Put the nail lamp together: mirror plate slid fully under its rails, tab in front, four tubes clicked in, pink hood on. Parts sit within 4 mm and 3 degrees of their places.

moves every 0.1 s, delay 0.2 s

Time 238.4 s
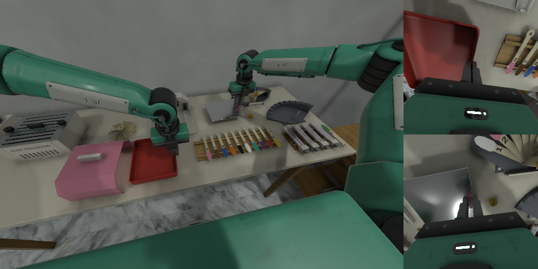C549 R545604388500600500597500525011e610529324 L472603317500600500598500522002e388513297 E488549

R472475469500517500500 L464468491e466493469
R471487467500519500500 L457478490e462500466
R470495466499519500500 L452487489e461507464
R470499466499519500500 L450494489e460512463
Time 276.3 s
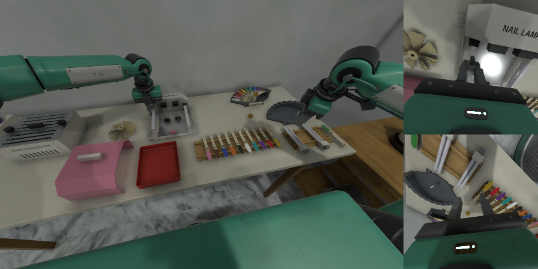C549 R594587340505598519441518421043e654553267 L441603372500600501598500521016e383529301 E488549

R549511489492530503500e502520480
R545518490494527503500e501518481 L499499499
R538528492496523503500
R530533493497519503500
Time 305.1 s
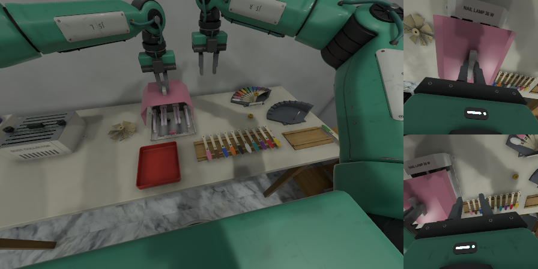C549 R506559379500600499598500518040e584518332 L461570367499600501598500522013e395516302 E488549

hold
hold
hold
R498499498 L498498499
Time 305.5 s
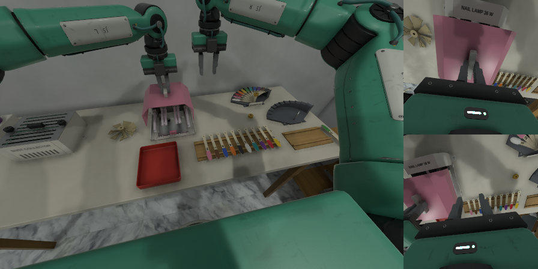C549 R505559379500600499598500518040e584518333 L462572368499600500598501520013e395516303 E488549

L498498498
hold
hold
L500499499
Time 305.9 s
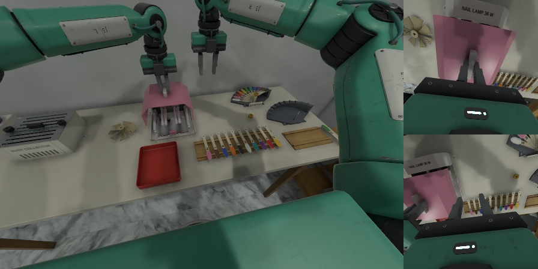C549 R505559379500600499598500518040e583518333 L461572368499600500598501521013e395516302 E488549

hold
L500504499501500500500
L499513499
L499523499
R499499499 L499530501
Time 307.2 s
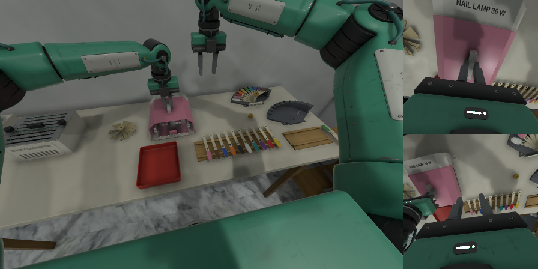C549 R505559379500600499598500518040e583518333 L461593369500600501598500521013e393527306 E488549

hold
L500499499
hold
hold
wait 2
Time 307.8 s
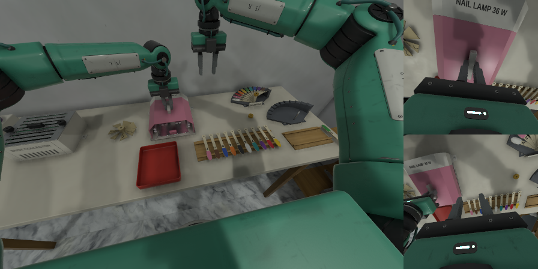C549 R505559379500600499598500518040e583518333 L461593369500600501598500521013e393526305 E488549

hold
hold
hold
L500499499500500500527
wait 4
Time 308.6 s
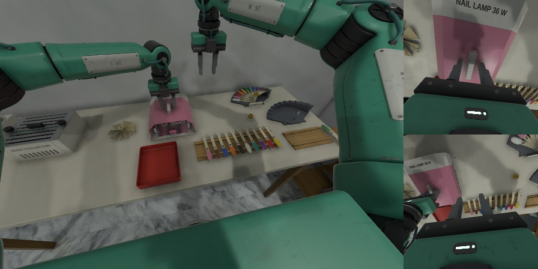C549 R505559379500600499598500518040e583518333 L461593369500600501598500521040e393526305 E488549

L499491498
L499478498
L498468492
L495465482
L491469471
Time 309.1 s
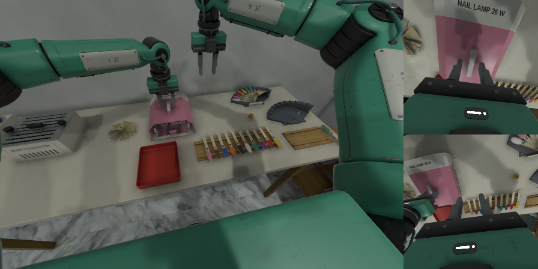C549 R505559379500600499598500518040e583518333 L461589369500600501598500521040e393524305 E488549

L488477461e478485480
L487483456499500500500e475487478
L486486455e475490478
L488488460e479493480
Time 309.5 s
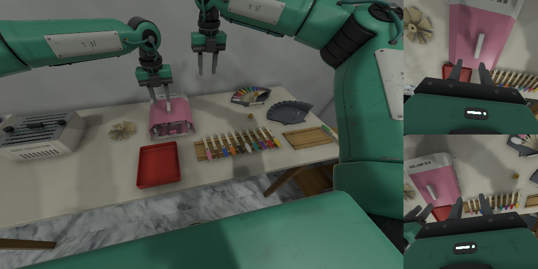C549 R505559379500600499598500518040e583518333 L457577358500600502598499521040e386517298 E488549

L490491467
L494494479
L498497491
hold
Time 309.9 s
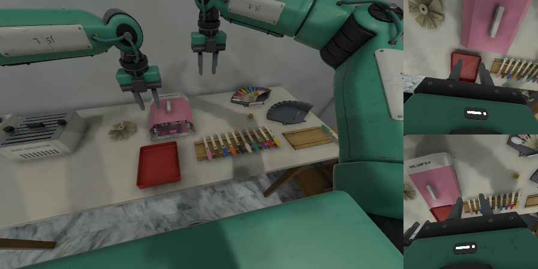C549 R505559379500600499598500518040e583518333 L452572342500600501598499521040e376513288 E488549

hold
hold
L500499498
hold
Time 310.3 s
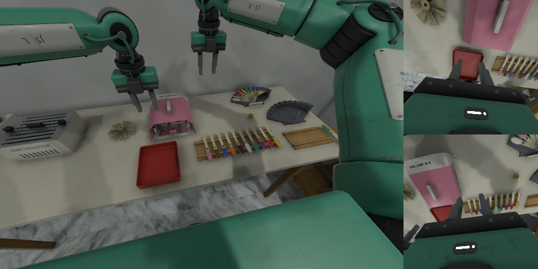C549 R505559379500600499598500518040e583518333 L452571340500600501598500521040e375513287 E488549

hold
hold
hold
hold
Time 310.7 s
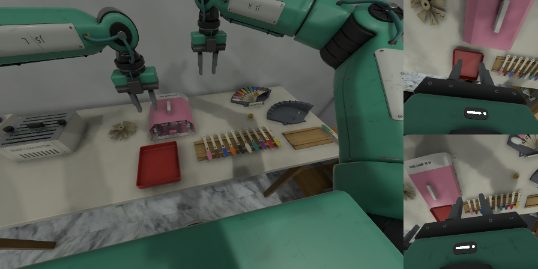C549 R505559379500600499598500518040e583518333 L452571339500600501598500521040e375513287 E488549

hold
hold
hold
hold
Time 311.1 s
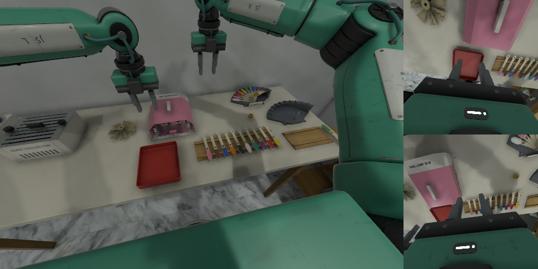C549 R505559379500600499598500518040e583518333 L452571339500600501598500521040e375513287 E488549

done
